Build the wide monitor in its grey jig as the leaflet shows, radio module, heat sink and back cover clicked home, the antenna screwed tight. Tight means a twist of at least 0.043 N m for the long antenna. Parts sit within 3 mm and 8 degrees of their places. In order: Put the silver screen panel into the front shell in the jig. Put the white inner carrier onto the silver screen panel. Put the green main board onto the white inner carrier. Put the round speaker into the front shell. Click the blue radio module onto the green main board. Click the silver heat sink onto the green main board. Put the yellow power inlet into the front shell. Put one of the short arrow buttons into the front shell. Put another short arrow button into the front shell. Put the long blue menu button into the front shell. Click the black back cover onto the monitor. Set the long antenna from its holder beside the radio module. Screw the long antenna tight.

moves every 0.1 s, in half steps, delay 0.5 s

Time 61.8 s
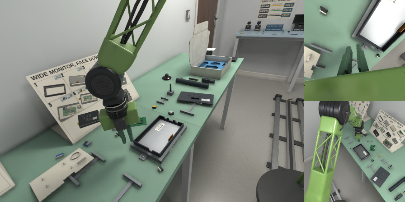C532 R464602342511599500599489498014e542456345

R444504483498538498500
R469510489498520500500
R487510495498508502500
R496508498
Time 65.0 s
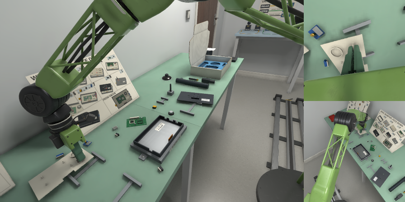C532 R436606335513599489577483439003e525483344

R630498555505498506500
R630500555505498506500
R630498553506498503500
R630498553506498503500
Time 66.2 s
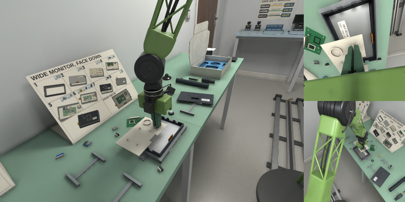C532 R508602365501600499581498442003e558437360

R500506500
hold
hold
hold
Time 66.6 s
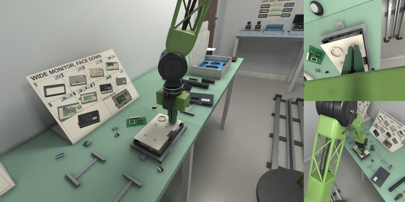C532 R515605368500600500581500442003e560435362

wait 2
R500500502502500502500
R498500504506500503500
R498502502508502503500
R500506500
R500506498
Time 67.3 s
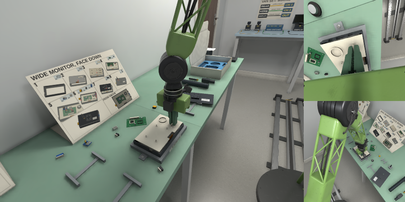C532 R515605368500600500581500442003e560436363

R500504498500496500500
R500504498
R500508500
R500510500498500500500
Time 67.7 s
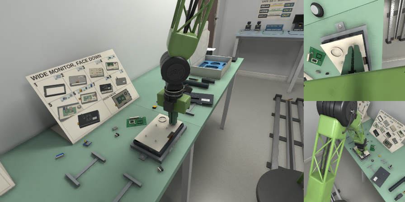C532 R515606368498600504581504441003e559436361

R500510500496500498500
R500510500496502498500
R500512500496502498500
R500512500
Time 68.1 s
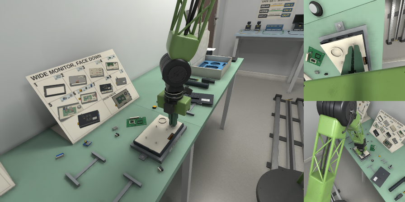C532 R515607368498600505582504443003e559437361

R500512500498500498500
R500510500498500498500
R500500500500500500500
hold
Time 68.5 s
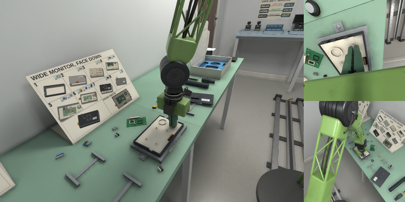C532 R515610368499600502581502442003e557438362

hold
hold
hold
hold
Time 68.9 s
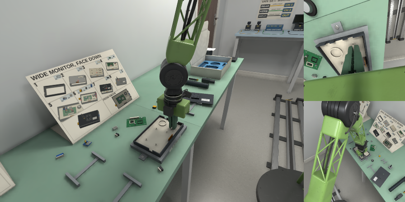C532 R515611368499600500582501442003e556439363

R500500500500500498510
R500500500500500498506
hold
hold
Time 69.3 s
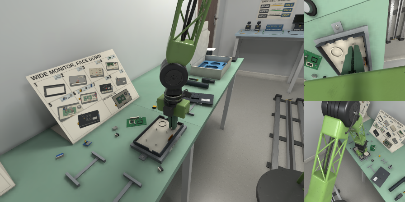C532 R515611368499600501582501442003e556439363

hold
hold
R500490500
R500480500
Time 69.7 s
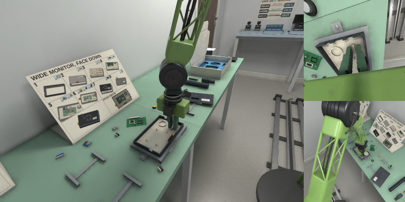C532 R515611368500600501582501442012e556439363

R496472502500502500500
R489474507500508500503
R468482519500520500503
R445492534500534500500
R419502550500546500500
R402502562500556500500
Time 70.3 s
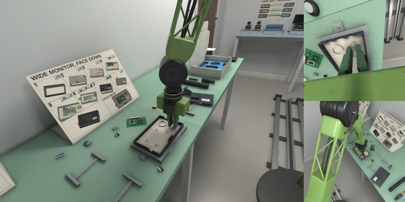C532 R514606368500600501581501441012e559437363

R392502567498560500500
R392500567498560500500
R403500560500554500500
R420502548500546502500
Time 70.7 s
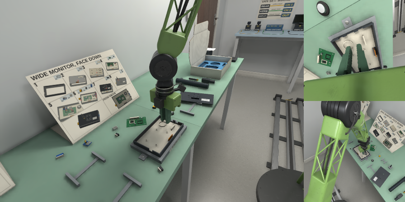C532 R501605376500600501562501421015e557439367

R449508531500532502500
R472514517500518502500
R489516507500508502500
R496512502
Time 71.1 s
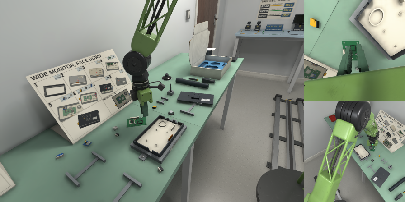C532 R482605389501600500528499404015e549449375

hold
R500502500
hold
hold
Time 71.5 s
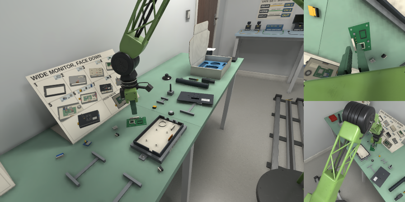C532 R474607393500600499512499401015e546454378

hold
R508506501
R514514503
R510526503
R504534502
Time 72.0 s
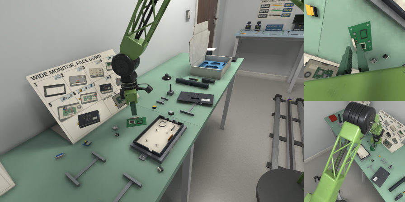C532 R474608393500600499512499401015e545455378

R500530500
R500516500502500500485
R500506500
hold
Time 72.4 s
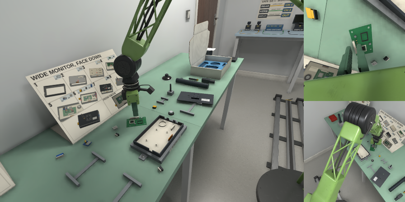C532 R476611394500600499512499401015e545456379

hold
hold
hold
hold
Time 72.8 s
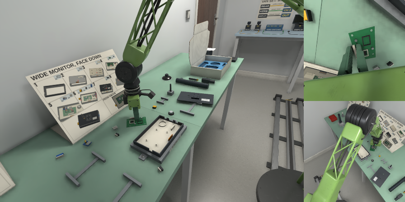C532 R476615394500600500512500401006e543459379

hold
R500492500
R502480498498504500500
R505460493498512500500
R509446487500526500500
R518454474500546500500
